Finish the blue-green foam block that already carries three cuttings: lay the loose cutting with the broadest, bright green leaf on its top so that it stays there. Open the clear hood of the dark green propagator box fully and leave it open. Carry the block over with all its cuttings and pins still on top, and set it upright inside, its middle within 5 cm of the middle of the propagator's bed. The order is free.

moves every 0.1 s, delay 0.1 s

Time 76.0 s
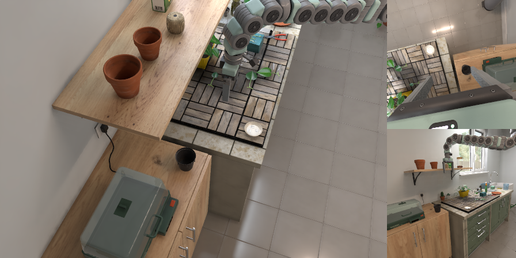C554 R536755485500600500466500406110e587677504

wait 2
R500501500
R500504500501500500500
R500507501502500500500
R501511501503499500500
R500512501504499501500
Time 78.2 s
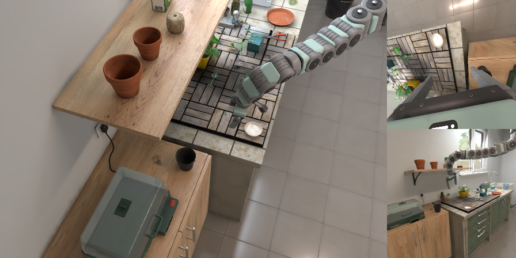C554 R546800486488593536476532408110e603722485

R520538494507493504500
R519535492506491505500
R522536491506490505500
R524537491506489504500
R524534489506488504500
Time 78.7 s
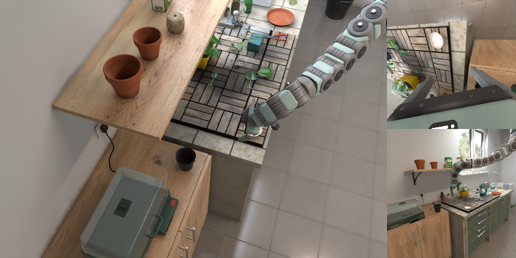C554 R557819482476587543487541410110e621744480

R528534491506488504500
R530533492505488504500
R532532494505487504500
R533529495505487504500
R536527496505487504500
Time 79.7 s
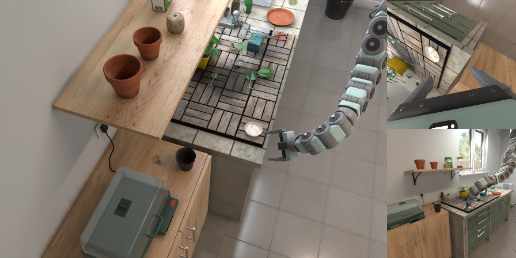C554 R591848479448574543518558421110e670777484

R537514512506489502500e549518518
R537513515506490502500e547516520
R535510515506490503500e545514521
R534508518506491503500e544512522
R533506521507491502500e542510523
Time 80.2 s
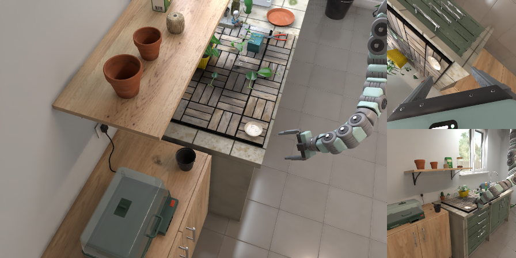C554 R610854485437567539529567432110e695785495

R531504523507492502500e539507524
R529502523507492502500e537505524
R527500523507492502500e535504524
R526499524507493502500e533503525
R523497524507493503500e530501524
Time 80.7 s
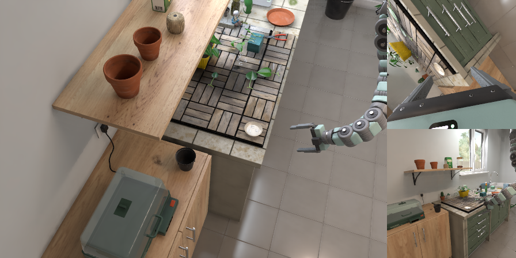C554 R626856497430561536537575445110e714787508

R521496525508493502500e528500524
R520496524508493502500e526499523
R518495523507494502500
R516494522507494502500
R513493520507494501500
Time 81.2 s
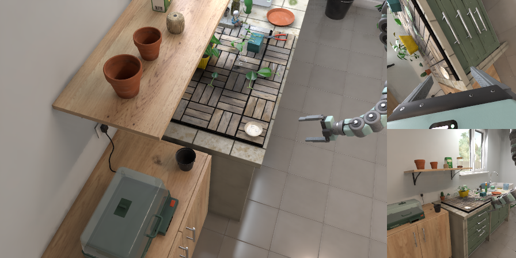C554 R636853510423554534540582460110e727786521

R512494520507494501500e518497518
R510494517507494501500e517496516
R510494516507495501500e514497516
R508494515506495501500e512497516
R506494512505495501500e510497513
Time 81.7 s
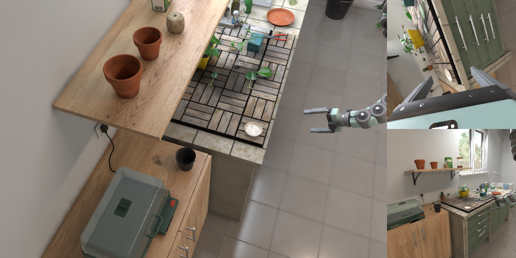C554 R642850519419549532543587475110e736784530

R505495511504496501500
R504496509504497501500
R503497508503498501500
R502497506502498501500
R502497504502498500500
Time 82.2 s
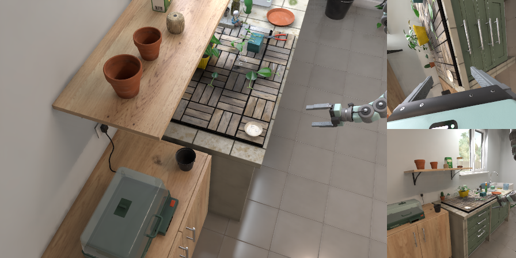C554 R644848524417546530543589483110e739783535

R501498501501499500500
hold
hold
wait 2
B502503500
B504508500
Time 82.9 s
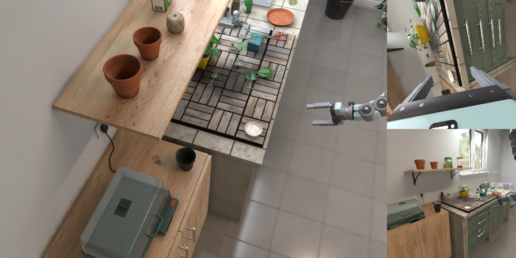C554 R645847525416546530543589485110e739783536

B506513500
B509517500
B512522500
R499500500 B514527500
B516531500
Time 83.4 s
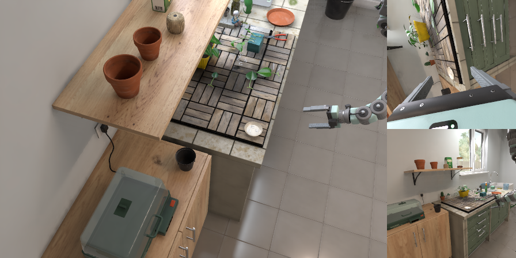C554 R637847518416546530543589485110e731783528

B518535499
B520539499
B522543500
B524546500
B526549500
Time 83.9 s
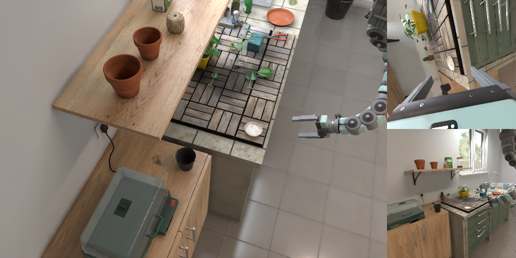C554 R620847502416546530543589485110e712783511

B527553499
B529556499
B530558500
B531559500
B532561499
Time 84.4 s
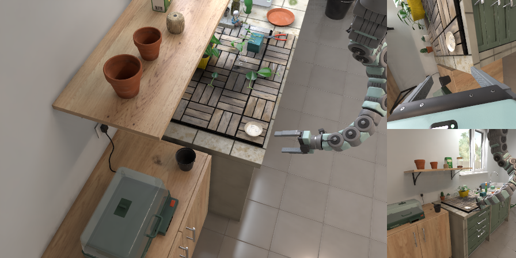C554 R595847479416546530543589485110e687783487

B533563499
B533565500
B533565500
B534565499
B534565499
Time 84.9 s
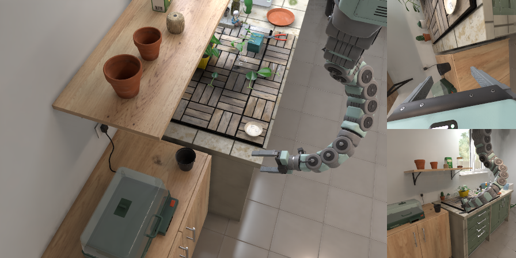C554 R566847452416546530543589484110e658783460

B534566500
B533565500
B533563499
B532562499
B531561500
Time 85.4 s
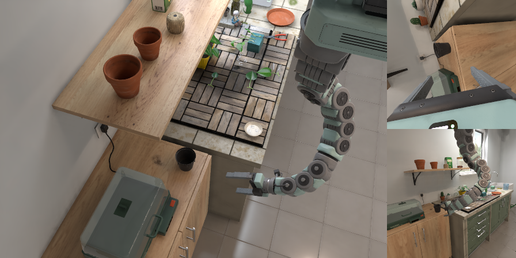C554 R537847425416546530543589484110e629783433

B530559500
B529556499
B528553499
B527550500
B525547500
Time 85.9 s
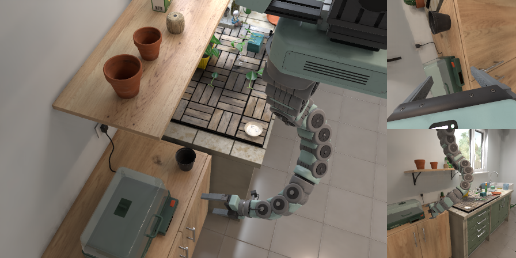C554 R511847402416546530543589484110e603783410

B522544500
B520540500
B519536499
B517532499
B514527500
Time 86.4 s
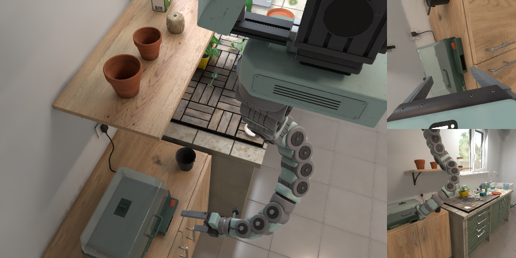C554 R492847385416546531543589484110e586783394

B511523500
B505519500
B500514500
B499509500
hold
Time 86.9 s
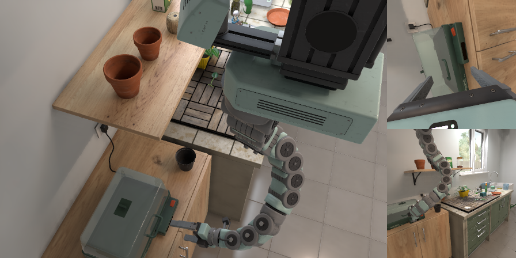C554 R486847376416546531543589484110e580783386

hold
hold
hold
R495501501500500501496
R489502503501500503500
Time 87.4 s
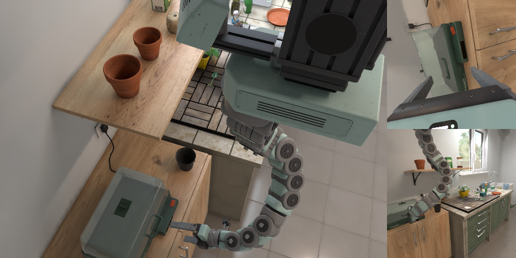C554 R485847376416545531543589484110e580784386

R485503504502500504500
R485503504501500503500
R485503504501500503496
R486504505501499503500
R485504505502499503496
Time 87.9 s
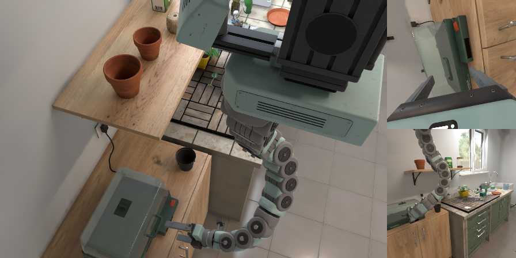C554 R477849378413539531536592486102e573789387

R485504505502500502500
R483504504501500502496
R482505505500500502500
R481506507500500501496
R481507506
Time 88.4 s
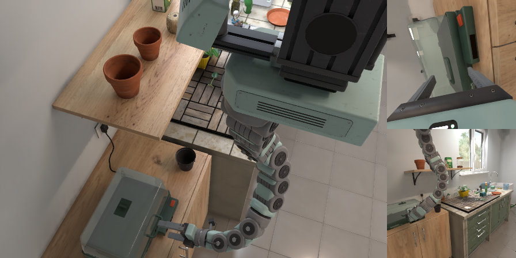C554 R468851380411534532532594489090e566794388

R483507506500500500496
R486506506
R492504503500500499496
R497501501
R500500499500499500496
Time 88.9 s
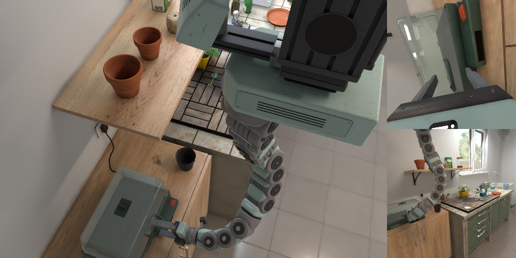C554 R461854383412534532532594489082e561796388

R500500500
R500500500500500500496
hold
R500500500500500500496
hold
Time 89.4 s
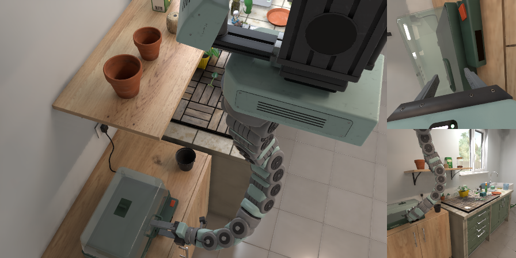C554 R461854383412534532532594489070e561796389

R500500500500500500496
hold
R500500500500500500496
hold
R500500500500500500496
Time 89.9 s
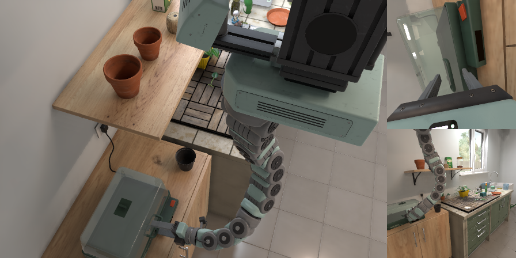C554 R461854383411534532532594489062e561796389

hold
R500500500500500500496
hold
R500499500500500500496
hold
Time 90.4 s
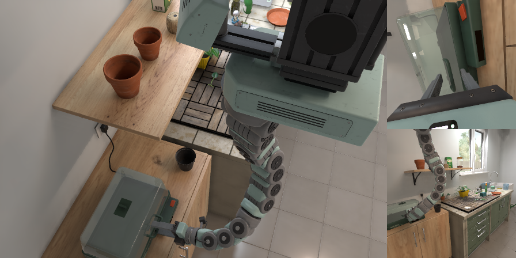C554 R461854383411534532532594489050e561796389

R500500500500500500496
hold
R500500500500500500496
R500500500
R500500500500500500496
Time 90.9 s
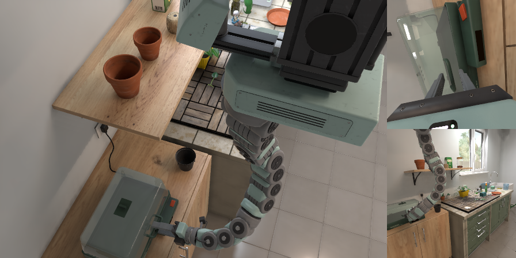C554 R461854383411534532532594489042e561796389

hold
R500500500500500500496
hold
R500500500500500500496
hold
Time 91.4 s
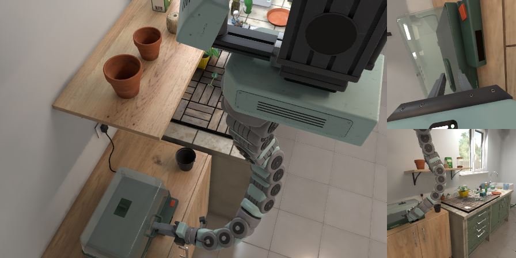C554 R461854383411534532532594489030e561796389

R500500500500500500496
hold
R500500500500500500496
hold
R500500500500500500496
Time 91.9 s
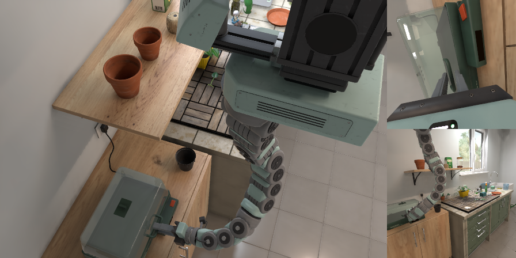C554 R461854383411534532532594489022e561796389

hold
R500500500500500500496
hold
R500500500500500500496
hold
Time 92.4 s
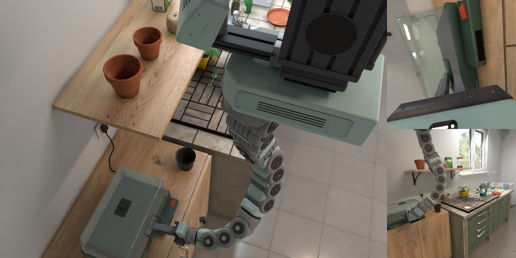C554 R461854383411534532532594489010e561796389

R500500500500500500497
hold
hold
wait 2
R499493500499500499500
R496483501499500497500
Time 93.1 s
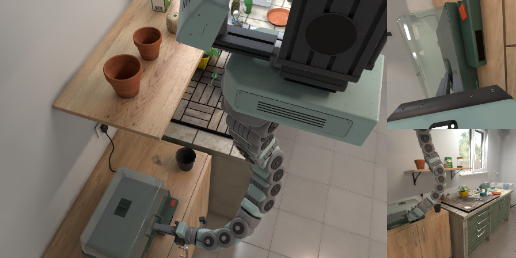C554 R461853383412535531533594488010e562796389

R493470502498500496500
R489460503498500495500
R484455505498500495500
R481455506498501495500e503471468
R476456508498501495500e492471463
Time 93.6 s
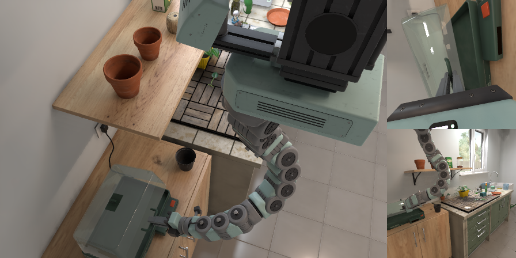C554 R456833385416546529544589485010e568783380

R473458510499501495500e482475470
R470459513499501495500e472485485
R467462514499501494500
R464465514498501494500
R462469513498500494500
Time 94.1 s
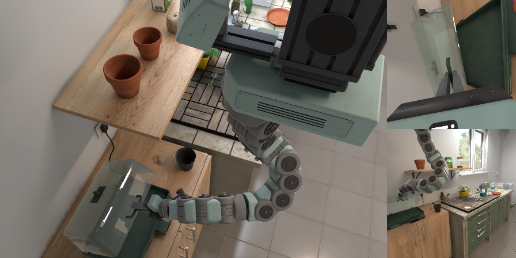C554 R440813390423557528554582481010e552775373

R461473514498500494500
R459475514498499494500
R457479515498499494500e436495496
R456482516498500494500
R456486515497500494500
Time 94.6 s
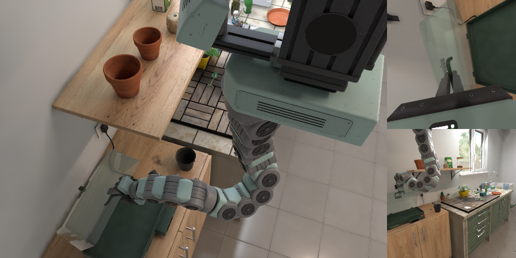C554 R419800398431568525564573477010e519774372

R455489516498499494500
R456493515498499495500
R460496514498500495500e449486507
R467499511499499496500e459487507
R471500510499499497500e467490508
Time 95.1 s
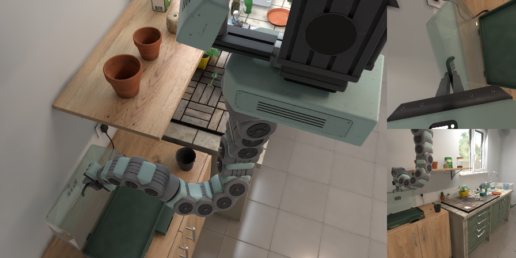C554 R397797406439576522572564474010e489767376

R475501509499499497500
R475502508499499497500
R475503508499499498500
R476504508499499498500
R479504507499499498500
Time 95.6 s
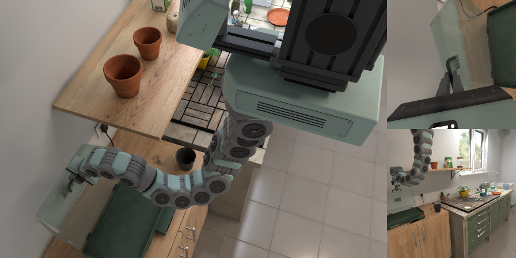C554 R384799410445581520576558472010e473762382

R482503506
R490501503500499500500
hold
hold
R498498500500499501518
hold
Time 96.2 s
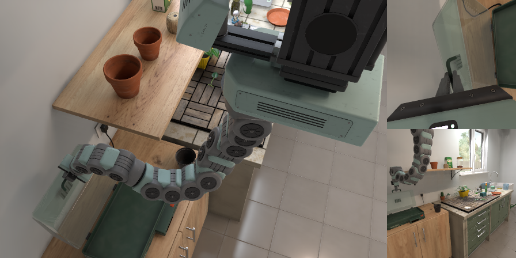C554 R380800412447583519578556472010e468760385

hold
hold
hold
hold
hold
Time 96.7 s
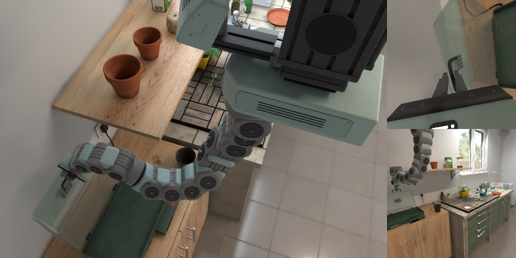C554 R379800413447582519578557472028e468760385

R500500498501500501500
R501499498
R504494498500500500500
R509488496
R521488490
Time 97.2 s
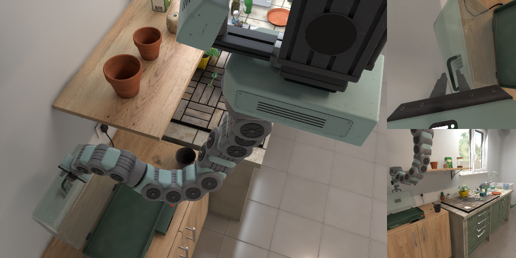C554 R380798412446582519577557473028e469760384

R533493484
R539507479e535512479
R541520477e542517478
R543528476499503499500e545518479
R543528476497506499503e545516479
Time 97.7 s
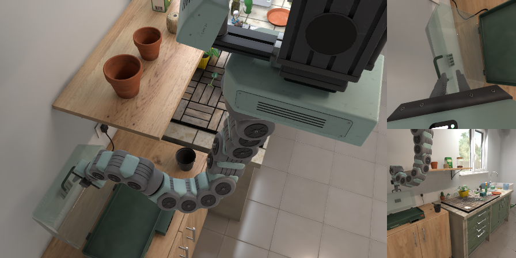C554 R398800402446582519577558472028e488766375

R542527475494510500500e543511477
R540525476493513500500
R538522477492515499500
R534520479491516499500
R530517480491516500500
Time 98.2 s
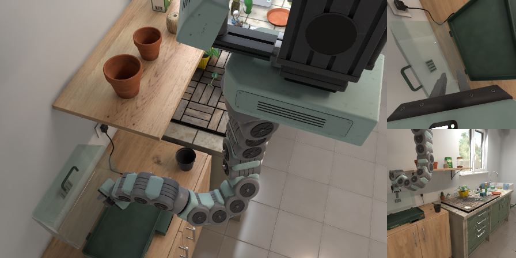C554 R419813390450584520569553450031e508769364

R529517481491516500500
R528516482491516500500e524493481
R526515482491516499500
R525514482491516500500
R524513483491516500500
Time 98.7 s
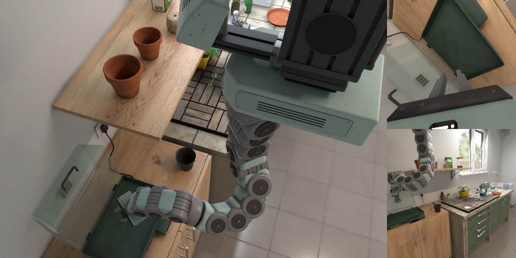C554 R434821381456588519550542425031e521766355

R525514483490516500500
R525513483490516500500
R525513483491516500500
R524513483491516500500e519498497
R524513482490516500500e519502501
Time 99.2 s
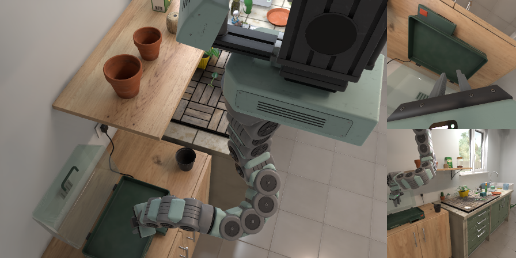C554 R447828372461590517525528407031e531762350

R525513483490516500500e519504504
R524513482490516500500e519503503
R524514483491516499500e519504504
R525514483491516499500e519502504
R524513484491515500500e519503506
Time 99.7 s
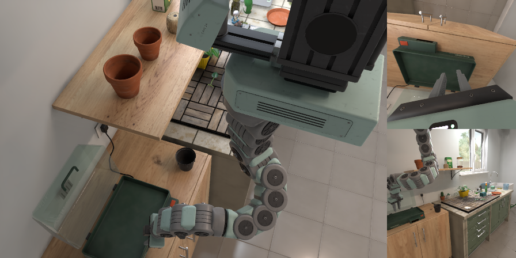C554 R459835363465593512496511401031e542764352

R520511485492513500500e517505508
R515508488493511500500e513506508
R508504493e507503505
Re502501502
hold
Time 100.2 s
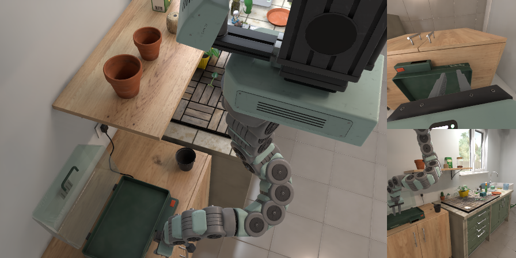C554 R467839357466594508478500402031e547766355

hold
hold
B499498500
B499494500
B498489500
B497485500
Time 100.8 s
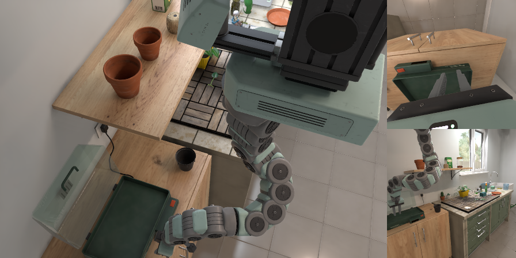C554 R468839358467594507479500402031e548766357

B496481500
B496477500
B495472500
B494468500
B493465500
